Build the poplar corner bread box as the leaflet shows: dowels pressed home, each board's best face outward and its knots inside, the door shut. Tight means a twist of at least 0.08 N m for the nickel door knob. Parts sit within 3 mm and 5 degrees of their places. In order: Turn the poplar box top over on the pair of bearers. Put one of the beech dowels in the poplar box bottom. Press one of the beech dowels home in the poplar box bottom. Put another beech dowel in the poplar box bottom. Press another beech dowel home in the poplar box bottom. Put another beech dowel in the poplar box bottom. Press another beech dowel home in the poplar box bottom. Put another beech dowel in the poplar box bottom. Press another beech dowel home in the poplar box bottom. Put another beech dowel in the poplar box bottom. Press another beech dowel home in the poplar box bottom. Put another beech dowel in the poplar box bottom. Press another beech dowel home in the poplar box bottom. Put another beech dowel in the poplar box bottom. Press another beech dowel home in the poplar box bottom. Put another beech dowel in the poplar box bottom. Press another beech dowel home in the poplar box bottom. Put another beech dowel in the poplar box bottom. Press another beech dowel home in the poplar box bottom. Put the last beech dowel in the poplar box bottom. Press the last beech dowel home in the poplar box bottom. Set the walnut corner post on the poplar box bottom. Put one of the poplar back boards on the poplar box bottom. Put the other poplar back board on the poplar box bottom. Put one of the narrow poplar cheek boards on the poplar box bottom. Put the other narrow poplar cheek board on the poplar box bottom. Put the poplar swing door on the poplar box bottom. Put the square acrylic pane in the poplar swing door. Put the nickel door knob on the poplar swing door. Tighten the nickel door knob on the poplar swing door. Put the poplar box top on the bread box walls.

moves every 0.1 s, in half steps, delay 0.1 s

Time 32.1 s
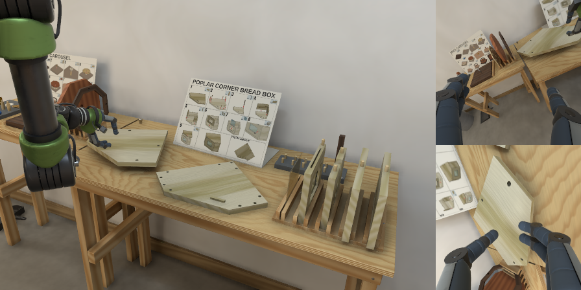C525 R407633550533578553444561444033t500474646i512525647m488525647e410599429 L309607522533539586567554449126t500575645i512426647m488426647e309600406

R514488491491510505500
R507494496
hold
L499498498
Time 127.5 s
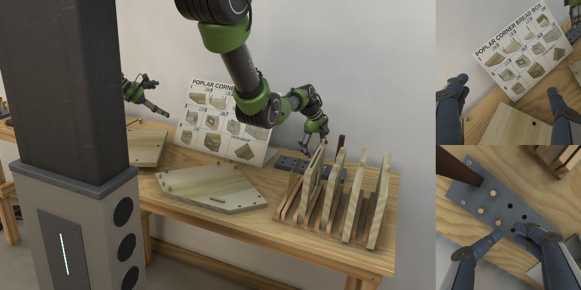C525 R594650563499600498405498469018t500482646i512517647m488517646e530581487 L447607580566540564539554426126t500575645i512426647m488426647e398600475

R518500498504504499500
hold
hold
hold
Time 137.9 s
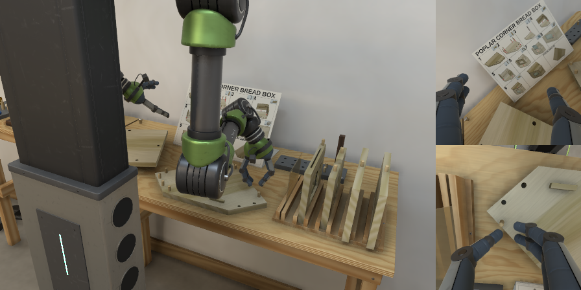C525 R535649506500600500402500522017t500482646i512517646m488517646e495600427 L447607580566540564539554426126t500575645i512426647m488426647e398600475

R591498583488472496500
R603498592486468496500
R608496596485466494500
R613496597485464494500
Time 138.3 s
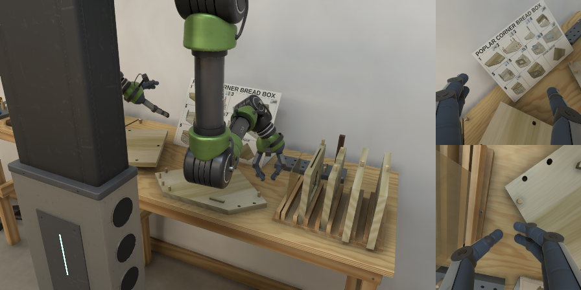C525 R548649517502600494400502509017t500482646i512517646m488517646e499601442 L447607580566540564539554426126t500575645i512426647m488426647e398600475

R615496596487464494500
R616496594489464493500
R617496591492462494500
R619498584494462496500
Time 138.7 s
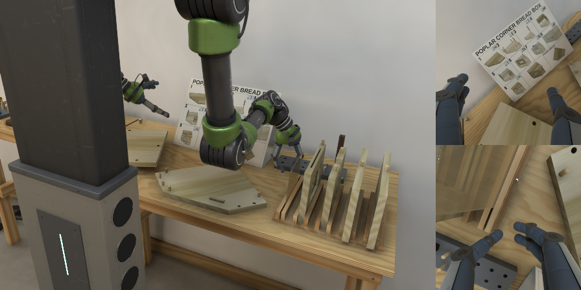C525 R566649532506599486401505489017t500482646i512517646m488517646e508598460 L447607580566540564539554426126t500575645i512426647m488426647e398600475

R625500576499462496500
R627504565504462499500
R622506548508466499500
R608506533511472501500
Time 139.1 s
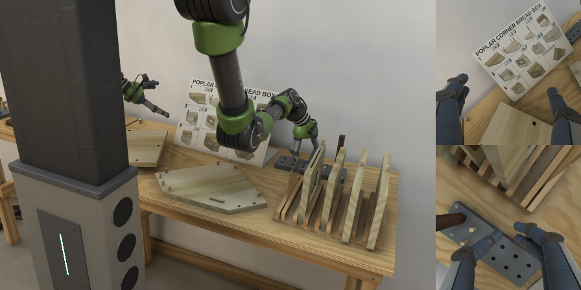C525 R588650546511598486406505467017t500482646i512517646m488517646e521590475 L447607580566540564539554426126t500575645i512426647m488426647e398600475

R585504520511478501500
R559504512
R533502504506492500500
hold
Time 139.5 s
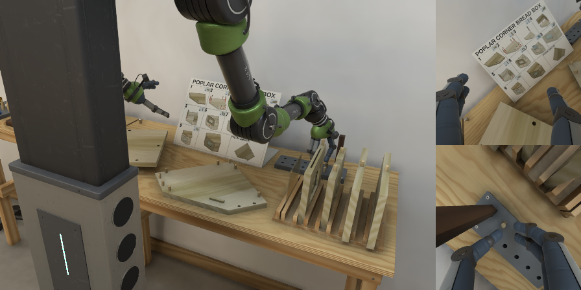C525 R600651550511599491410506457017t500482646i512517646m488517646e527588478 L447607580566540564539554426126t500575645i512426647m488426647e398600475

hold
hold
hold
hold
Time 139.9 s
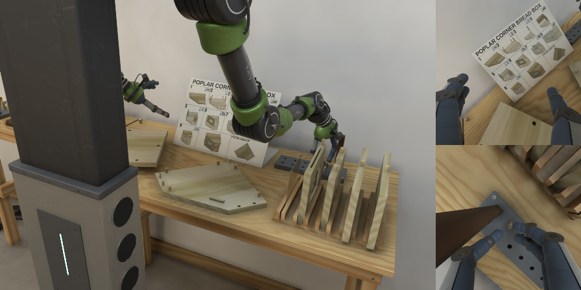C525 R602651550511599493411507456017t500482646i512517646m488517646e528587478 L447607580566540564539554426126t500575645i512426647m488426647e398600475

hold
R499504498
R497510499
R497522499
R497532499
R497534499
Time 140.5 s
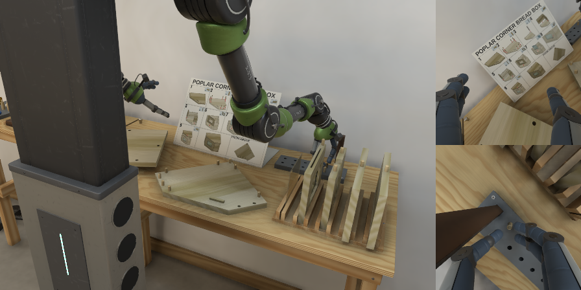C525 R602653550511599493411507456017t500482646i512517646m488517646e528587478 L447607580566540564539554426126t500575645i512426647m488426647e398600475

R498530501
hold
hold
hold
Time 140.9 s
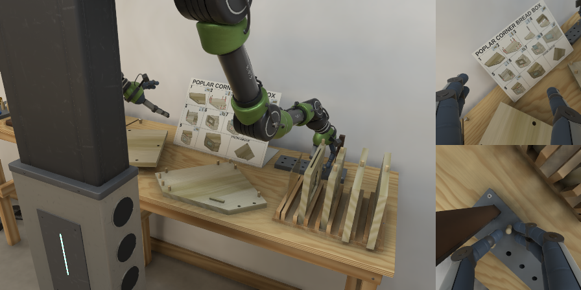C525 R602658550511599493411507456017t500482646i512517646m488517646e529586479 L447607580566540564539554426126t500575645i512426647m488426647e398600475

Rt500504500i500496500m500496500
Rt500505500i500495500
Rt500505500m500496500
Rt500505500i500495500m500495500
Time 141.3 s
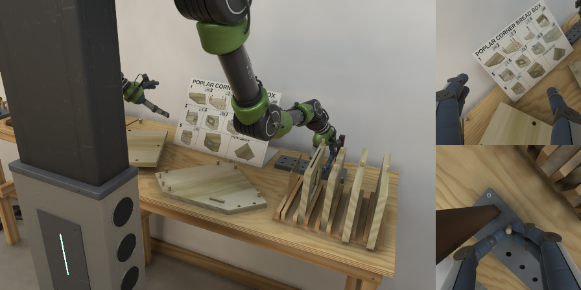C525 R602658550511599493411507456010t500486646i512514647m488514646e529586479 L447607580566540564539554426126t500575645i512426647m488426647e398600475

Rt500505500i500495500
Rt500505500i500495500m500495500
Rt500501500i500500499m500495500
Rt500500499i500500499m500495500
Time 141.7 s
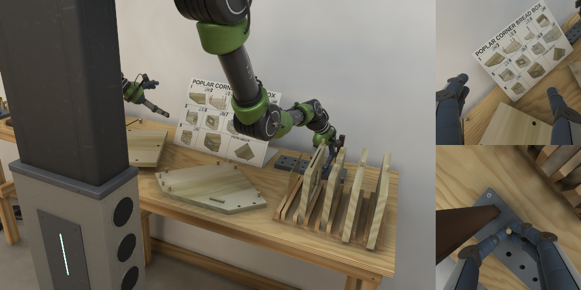C525 R602658550511599493411507456002t500490646i512511647m488508647e529586479 L447607580566540564539554426126t500575645i512426647m488426647e398600475

R499500496t500503499i500497499m500500499
Rt500506498i500494499m500499499
Rt500507497i500493498m500499498
Rt500506498m500498499
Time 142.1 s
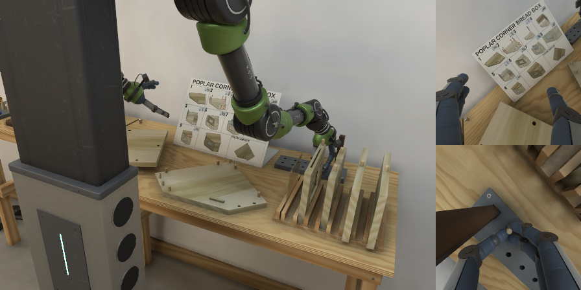C525 R602658550511599493411507456000t500491645i512511647m488506646e529587479 L447607580566540564539554426126t500575645i512426647m488426647e398600475

hold
hold
R499494498
R499490498
